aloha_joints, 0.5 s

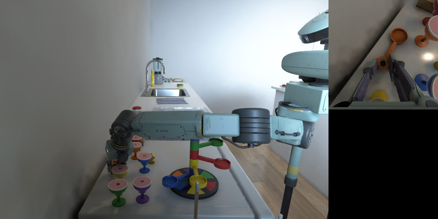R joints -44 107 104 68 47 60 45, 916 17 882, 28 -45 -85, -85 -53 0, 28. Torso joints 602. Base. Camera 732 730 1292, -1 -97 -25, -100 1 0
[-0.776, 1.864, 1.816, 1.183, 0.823, 1.041, 0.787, 0.24, 0.602, 0.000, 0.000, 0.000]

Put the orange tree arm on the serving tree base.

[-0.777, 1.940, 1.796, 1.164, 0.770, 1.097, 0.771, 0.15, 0.602, 0.000, 0.000, 0.000]
